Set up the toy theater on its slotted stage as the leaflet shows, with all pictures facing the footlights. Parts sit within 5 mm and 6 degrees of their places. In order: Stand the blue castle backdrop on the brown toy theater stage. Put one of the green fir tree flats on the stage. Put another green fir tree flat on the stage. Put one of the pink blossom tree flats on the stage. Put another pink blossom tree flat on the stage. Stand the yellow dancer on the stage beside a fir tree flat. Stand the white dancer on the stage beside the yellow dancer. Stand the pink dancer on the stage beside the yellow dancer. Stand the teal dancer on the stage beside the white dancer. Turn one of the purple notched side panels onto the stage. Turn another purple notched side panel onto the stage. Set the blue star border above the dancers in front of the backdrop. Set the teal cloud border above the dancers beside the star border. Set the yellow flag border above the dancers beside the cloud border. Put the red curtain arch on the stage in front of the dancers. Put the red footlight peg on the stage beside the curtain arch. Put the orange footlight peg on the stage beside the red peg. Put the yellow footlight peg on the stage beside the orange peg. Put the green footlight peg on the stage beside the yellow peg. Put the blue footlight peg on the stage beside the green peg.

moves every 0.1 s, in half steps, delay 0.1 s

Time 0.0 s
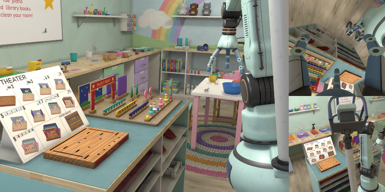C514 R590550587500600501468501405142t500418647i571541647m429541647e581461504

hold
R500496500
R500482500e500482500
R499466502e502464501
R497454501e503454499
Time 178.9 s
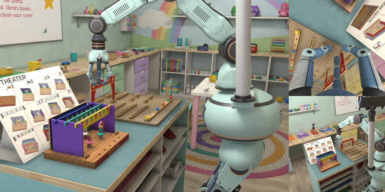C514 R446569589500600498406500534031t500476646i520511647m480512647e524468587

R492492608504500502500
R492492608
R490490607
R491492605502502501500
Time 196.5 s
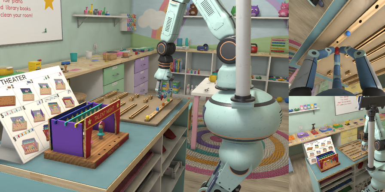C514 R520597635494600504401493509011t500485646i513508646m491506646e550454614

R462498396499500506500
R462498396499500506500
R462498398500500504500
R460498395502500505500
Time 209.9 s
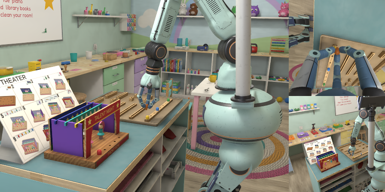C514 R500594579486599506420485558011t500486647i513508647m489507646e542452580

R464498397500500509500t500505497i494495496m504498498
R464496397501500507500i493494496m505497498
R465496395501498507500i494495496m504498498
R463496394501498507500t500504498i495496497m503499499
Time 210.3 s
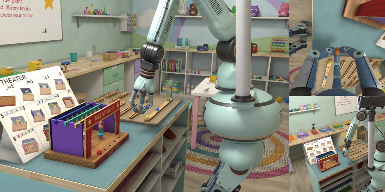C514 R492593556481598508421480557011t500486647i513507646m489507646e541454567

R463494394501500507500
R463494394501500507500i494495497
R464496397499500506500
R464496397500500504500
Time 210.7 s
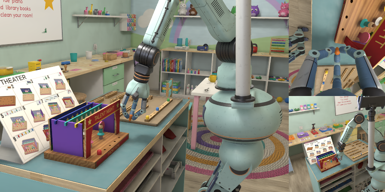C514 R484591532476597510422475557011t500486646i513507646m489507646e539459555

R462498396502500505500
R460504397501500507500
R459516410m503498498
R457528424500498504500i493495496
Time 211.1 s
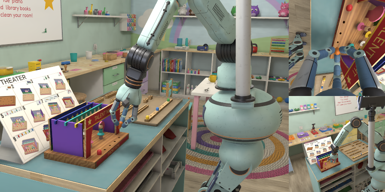C514 R476591510472595511423471557011t500486646i513507646m489507646e537467542

R460540452t500505498i492494496m504497498
R467548475m505497498
R476542494499500502500
R484530502i493495496m504498498
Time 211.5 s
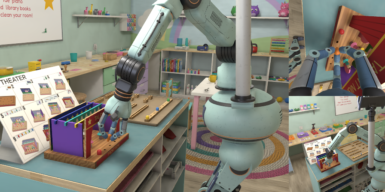C514 R468599498471595511423470556011t500486647i513507646m489506646e531479534

R492516503t500504498i495496497m502499499
hold
Ri494496497
hold
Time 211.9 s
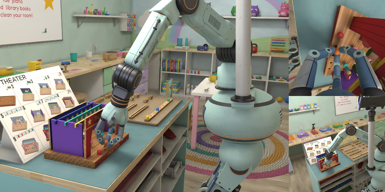C514 R466603498470595511423469556012t500486647i513507646m489507646e529483533

hold
R500502500
R501506498498502499500
R501508498
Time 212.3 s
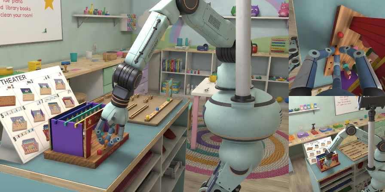C514 R466603498470595511423469556012t500486646i513508646m489507646e529483533

R500506500
R500504500
R500506500
R500506500
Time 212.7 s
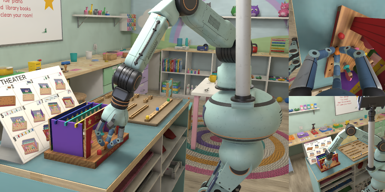C514 R466605498471595511423470557012t500486646i513508646m489507646e529484533

R500506500
R497506501
R497506503
R495506502
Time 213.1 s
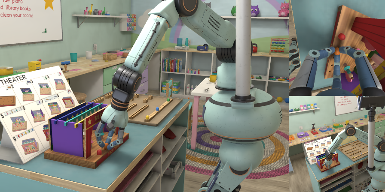C514 R465606498471595511423470557012t500486646i513508646m489507646e528485533

R493504501
R495502502
Rt500504499m505497498
hold
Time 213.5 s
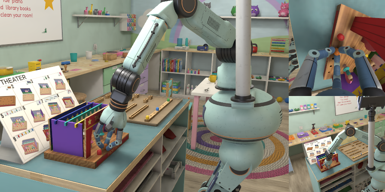C514 R464607498471595511423470557012t500486646i512506646m488508647e528486533

hold
Rt500502499i497499499m503498499
Rt500500499i499500500m500500499
Rt500498500i502501500m498501500
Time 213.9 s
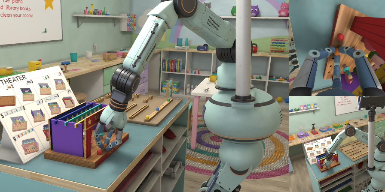C514 R464607498471595511423470557012t500486647i512506646m487507647e528486533

Rt500496500i504502500m496502500
Rm497502500
Ri502501500
Rt500497500
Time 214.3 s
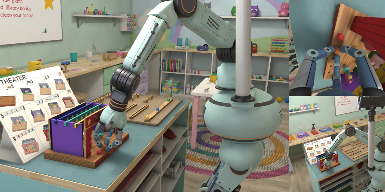C514 R464607498471595511423470557018t500483646i515508646m485509647e528486533

hold
R503494497
R511480496t500498501
R519468506500498500500t500500501
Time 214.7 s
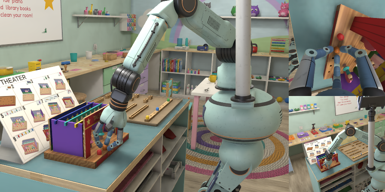C514 R465606498471595511423470557021t500481646i516509646m484510647e528485533

R531462524499498497500i500501500
R540466548500498496500t500501500
R549480572498496495500
R556492586499494493500i501500500
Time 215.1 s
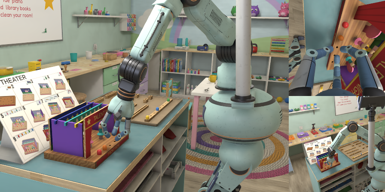C514 R472599505472595510422471556021t500481647i516509647m484510647e532476537

R559498589500494491500
R560500587500494491500
R560500587500496491500
R561500590498494488500
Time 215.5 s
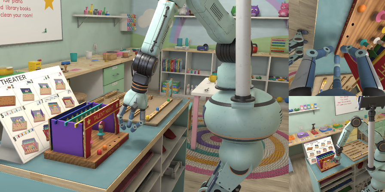C514 R485598525477597507418477552022t500481647i517509647m484510647e535465548

R557500590498494488500
R551500594498494488500
R545500598499492487500
R535500600499490487500
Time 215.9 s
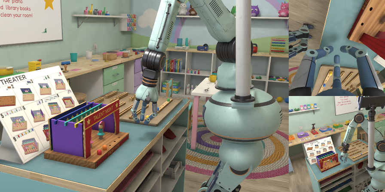C514 R497598545484599504414484548022t500481647i517509647m484510647e538458560

R521498603497490486500
R506498605497490486500
R495498607497490486500
R493498602499490487500
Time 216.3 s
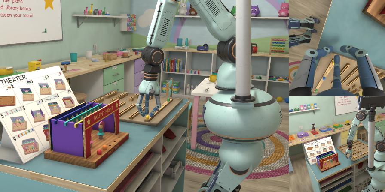C514 R501598568494600501409494542022t500481647i517509647m484510647e538455574

R496500594498492488500
R502506581500494491500
R506516566501494494500
R508524543
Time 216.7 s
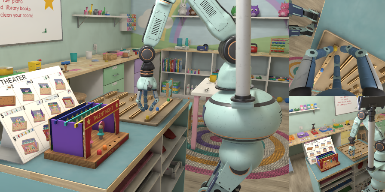C514 R501599588502600500407502537022t500481647i517509647m484510647e536457586

R504528521501498498500
R501522507
hold
hold
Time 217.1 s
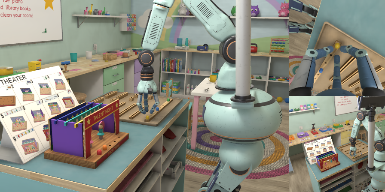C514 R502604592503600500407503536022t500481647i517509647m484510647e532460590

hold
R502514496
R500528496
R499530497
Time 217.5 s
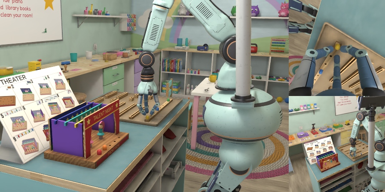C514 R502606592503600500407503536022t500481647i517509647m484510647e531461590

R501524498
R500512500497500501500
hold
R500500500500500500500
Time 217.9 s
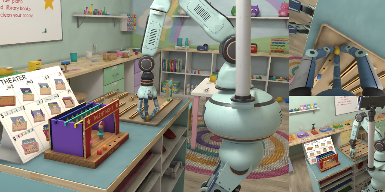C514 R502610591503600499407503536022t500481647i517509647m484510647e527465590

hold
R500500500
Rt500506500i496498500m505497500
hold
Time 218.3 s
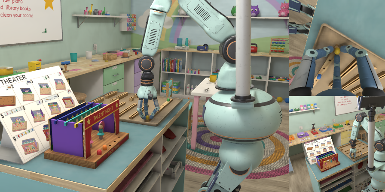C514 R502610591503600499407503536021t500481647i517509647m484510647e527465590

Rt500506500i496498500m505497500
Rt500501500i499500500m505497500
Rm505497499
Rt500505498i495497498m504497498
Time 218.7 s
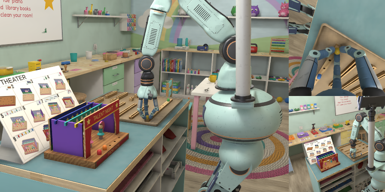C514 R502610591503600499407503536013t500486648i514508647m489507648e527465590

Rt500508496i491494495m506496495
Rt500506497i493496496m504498497
Ri494496497
hold
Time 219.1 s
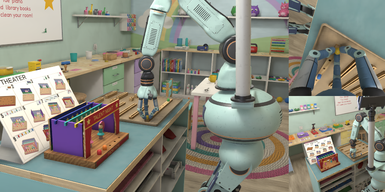C514 R502610591503600499407503536011t500487647i514508647m489506646e527465590

R500498500i494495497
R499486502
R498470499
R497454492501500503500
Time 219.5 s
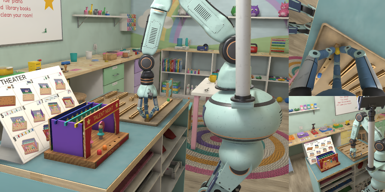C514 R502608591503600499407503536011t500487647i514508647m490506646e528464590

R494442480i493495497m505497498
R488444453502500505500
R477452427501500507500
R472468409501500507500t500506498i493494496m505497497
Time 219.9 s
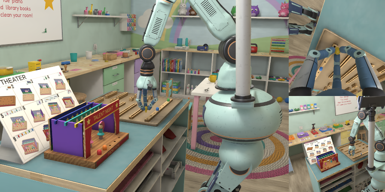C514 R500596584499600500407499536011t500487647i514508647m490506647e537456586

R470480404503500508500
R471490402503500508500t500506497i492493495m506497496
R469494401502500510500i493494496m506497497
R471496402502500510500
